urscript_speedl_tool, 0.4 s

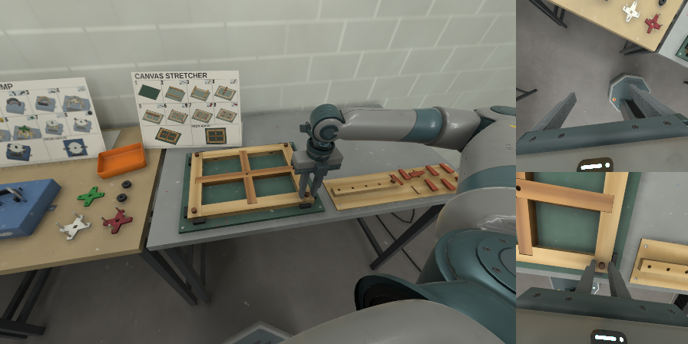R 160 526 414, 0 100 -1, 98 0 17, 29. L -513 263 -2, 1 100 0, 75 0 66, 128. Base. Head -25 46. Camera 565, 0 72 69, 100 0 0

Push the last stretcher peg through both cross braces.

speedl(in_tool([-0.001, 0.001, -0.034, 0.00, 0.00, 0.00]), a=5) # right
rq_move(190) # right
speedl(in_tool([0.000, 0.000, 0.000, 0.00, 0.00, 0.00]), a=5) # left
rq_move(0) # left
set_base([0.000, 0.000, 0.000])
set_head([0.00, 0.00])
